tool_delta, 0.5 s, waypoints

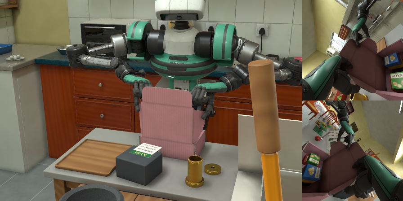R -27 467 1317, 11 83 -55, 66 -48 -58, 42, tips 14 7 125, 15 83 126, 6 44 74, -10 40 66, -22 40 59. L 151 467 1251, -42 83 -38, 88 48 8, 37, tips 14 -11 124, 15 -81 125, 6 -44 75, -10 -40 66, -21 -39 60. Base. Camera 655, 0 32 95, 100 1 0

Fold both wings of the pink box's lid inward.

R519526507506486518495t502504500i500500500m500500500r500500499l501500500 L521474506494486483501t503500500i499495500m500501499r500500500l500500500 B499501500
